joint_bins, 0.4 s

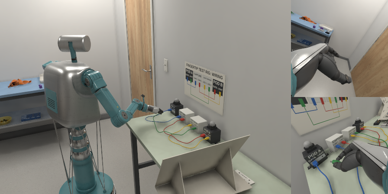R joints 12 38 -28 107 156 71 -34, 535 -367 65, 83 10 -55, 11 -99 -1, 2, tips 16 35 124, 16 57 126, 7 45 63. L joints 53 87 -119 137 -35 -96 -150, 317 452 114, 91 0 -42, 0 -100 0, 57, tips 15 2 124, 15 -96 125, 6 -44 74. Torso joints 337. Base. Camera -719 -1606 849, 62 70 -35, 74 -68 -4

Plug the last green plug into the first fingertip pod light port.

167 78 130 75 98 166 131 0 128 131 126 128 126 127 128 128 128 128 129 128 129 128 128 128 150 128 128 128 128 128 128 128 128 128 127 128 128 128
